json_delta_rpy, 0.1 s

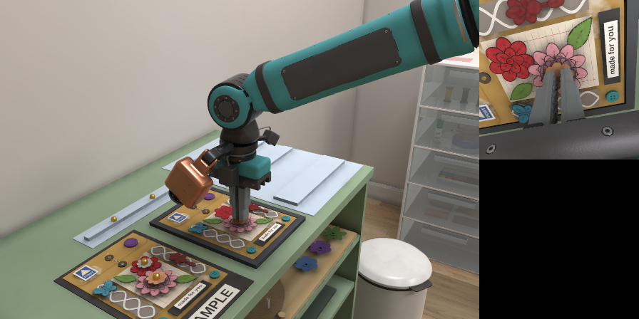R 594 -22 32, 0 0 -100, -98 19 1, 6. Camera 290 671 494, 36 -83 -42, -92 -39 -2

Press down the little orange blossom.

{"arm": {"position": {"x": 0.1, "y": -0.1, "z": -2.0}, "grip": 0.07}}
